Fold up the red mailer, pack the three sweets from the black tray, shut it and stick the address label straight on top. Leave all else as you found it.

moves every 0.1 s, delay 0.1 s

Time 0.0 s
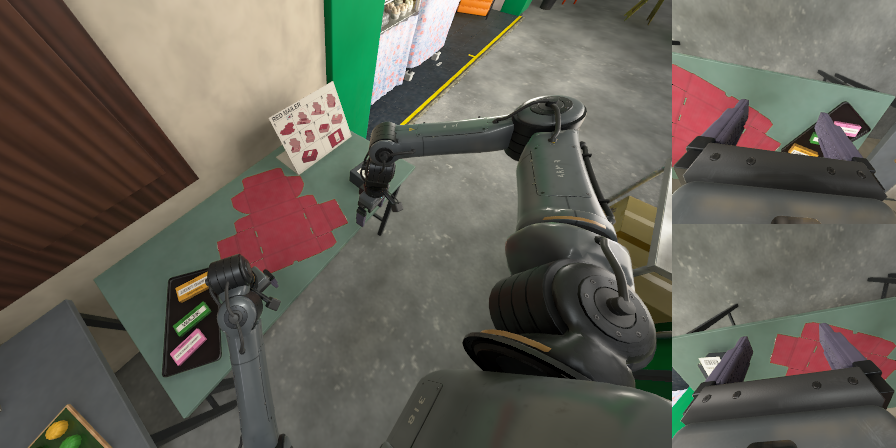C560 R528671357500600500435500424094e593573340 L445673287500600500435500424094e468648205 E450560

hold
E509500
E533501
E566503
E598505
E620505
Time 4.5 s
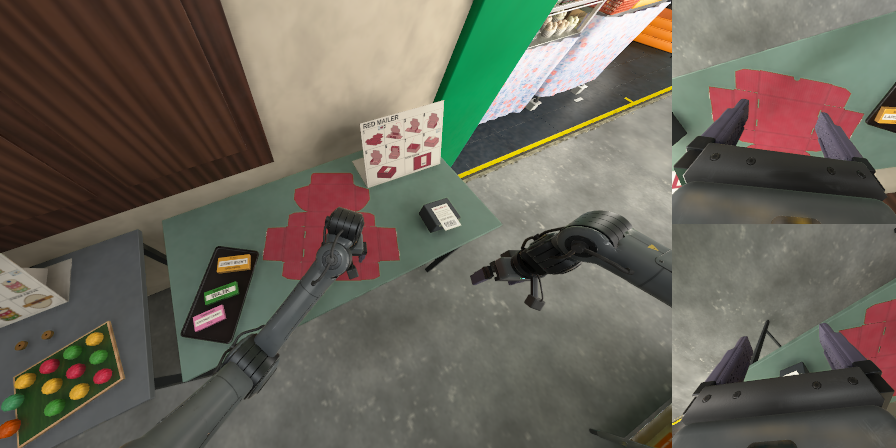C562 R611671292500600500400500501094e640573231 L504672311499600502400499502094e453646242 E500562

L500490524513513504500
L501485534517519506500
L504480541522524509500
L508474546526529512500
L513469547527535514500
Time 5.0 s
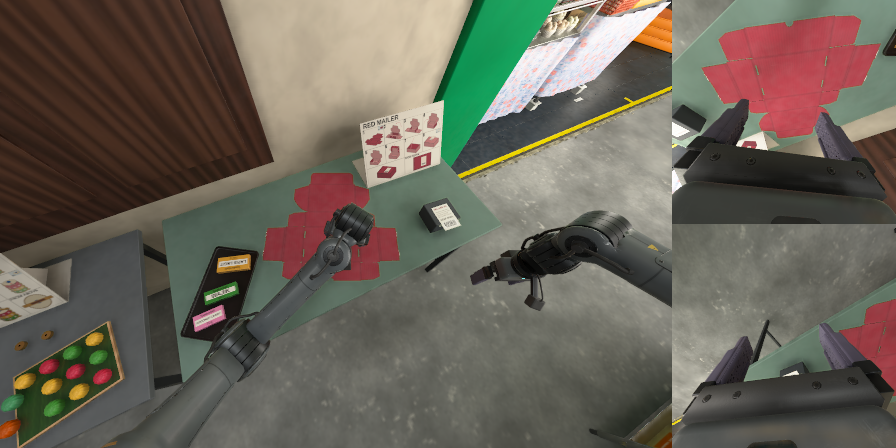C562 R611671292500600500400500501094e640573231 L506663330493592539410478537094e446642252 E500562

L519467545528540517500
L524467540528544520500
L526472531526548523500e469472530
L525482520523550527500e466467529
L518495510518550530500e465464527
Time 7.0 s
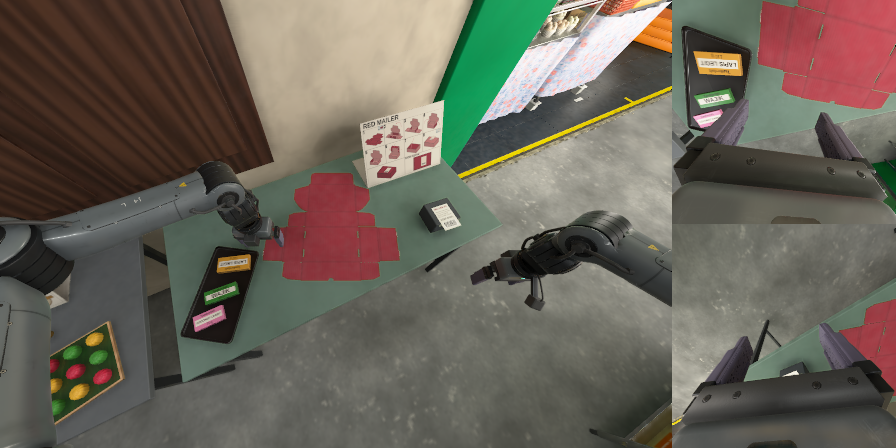C562 R611671292500600500400500501094e640573231 L442670321501600501600499499094e390576275 E500562

hold
hold
hold
R500502500 L500502500
R500506500e500505500 L500506500e501505501
R500512500e500512500 L500512500e500512500
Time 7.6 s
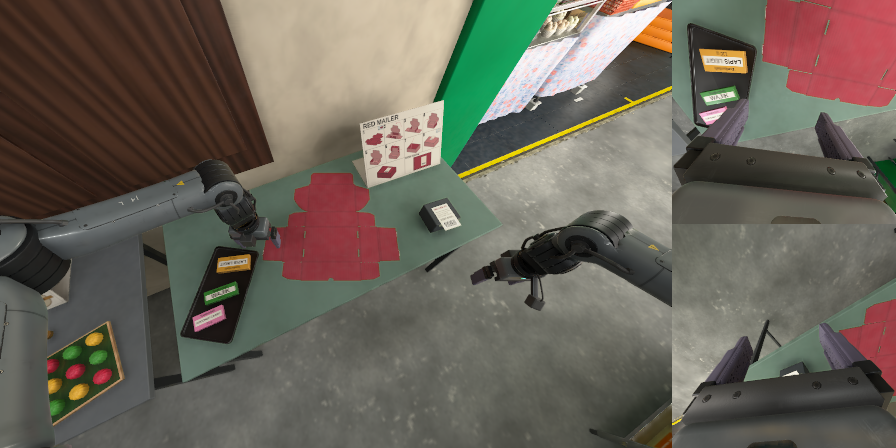C562 R611671292500600500400500501094e640573231 L441670321500600500600500499094e390576275 E500562

R500517500e500518500 L500517499e500518500
R500521500e500518501 L500521499e500519500
R500523500e500519501 L500523500e501520501
R500523500e500521500 L500524501e501523501
R500522500e500522499 L500521501e500523500
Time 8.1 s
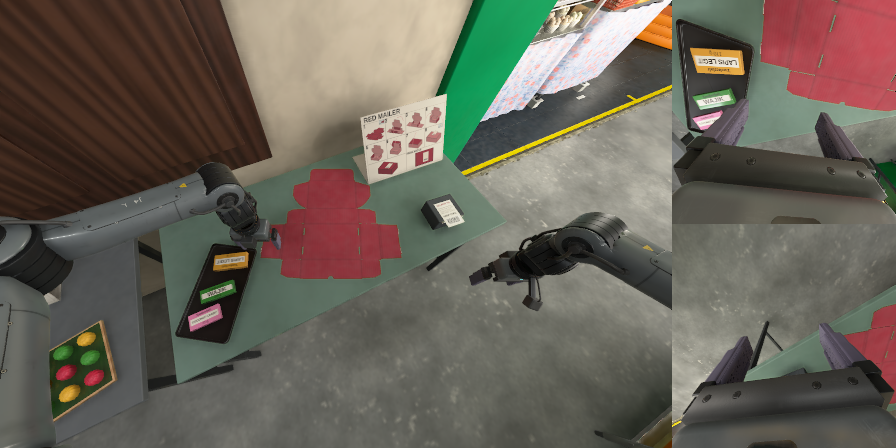C562 R611672292500600500400500501094e640574232 L441671320500600500600500499094e390578275 E500562

R500520500e500521499 L500520500e500521500
R500518500e500518500 L500518500e500518500
R500516500e500516500 L500516500e500516500
R500516501e500516500 L500516500e500516500
R500515500e500516500 L500515500e500515501
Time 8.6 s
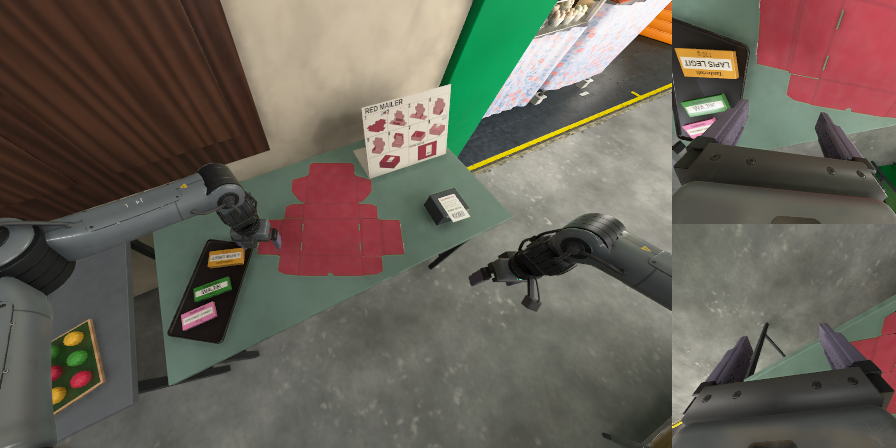C562 R611673292500600500400500501094e640575232 L441672321500600500600500499094e390578275 E500562

R500517500e500518499 L500518500e500518500
R500518500e500519499 L500518500e500519500
R500518499e500517500 L500517500e500517500
R500515500e500515500 L500515500e500515500
R500515501e500515500 L500515500e500515500
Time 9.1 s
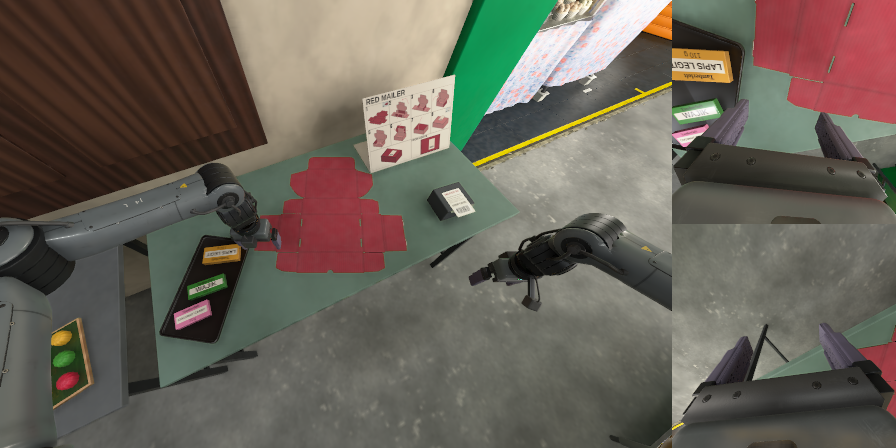C562 R611673292500600500400500501094e640575231 L441672321500600500600500499094e390578275 E500562

R500515500e500515500 L500515500e500515500
R500515500e500515500 L500515500e500515500
R500515500e500515500 L500515500e500515500
R500515500e500515500 L500515500e500515500
R500515500e500515500 L500515500e500515500
